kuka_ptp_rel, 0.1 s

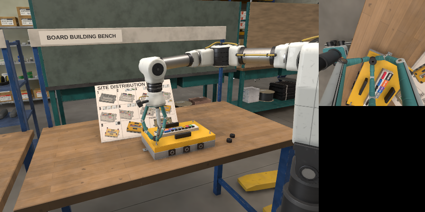R joints 91 7 -94 74 -90 86 -78, 529 119 96, 0 0 -100, 82 -57 0, 19, tips 0 -13 199, 15 9 199, -13 9 199. Torso joints 379. Base. Camera -21 723 497, 63 -72 -30, -76 -65 -3

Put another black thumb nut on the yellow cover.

PTP_REL {A1 -0.20, A2 -0.03, A3 -0.12, A4 -0.11, A5 -0.15, A6 -0.19, A7 -0.06}
GRIP(3.9)
